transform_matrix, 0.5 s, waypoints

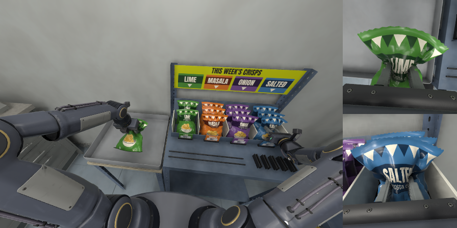R 574 -571 963, 96 -1 -27, -1 -100 0, 32. L 423 266 1018, 26 0 -97, 0 -100 0, 32. Base. Camera 53 8 1544, 71 7 -70, 10 -99 0
right matrix: 0.275 -0.005 0.962 0.574 -0.001 -1.000 -0.005 -0.571 0.962 0.001 -0.275 0.963; gripper: 0.032
left matrix: 0.965 -0.001 0.262 0.423 -0.001 -1.000 0.000 0.266 0.262 0.000 -0.965 1.018; gripper: 0.032
base: 0.000 0.000 0.000

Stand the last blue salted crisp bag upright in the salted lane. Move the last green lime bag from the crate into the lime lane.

right matrix: 0.243 -0.006 0.970 0.552 -0.004 -1.000 -0.005 -0.571 0.970 -0.003 -0.243 0.961; gripper: 0.071
left matrix: 0.965 -0.001 0.261 0.423 -0.001 -1.000 0.000 0.266 0.261 -0.001 -0.965 1.018; gripper: 0.029
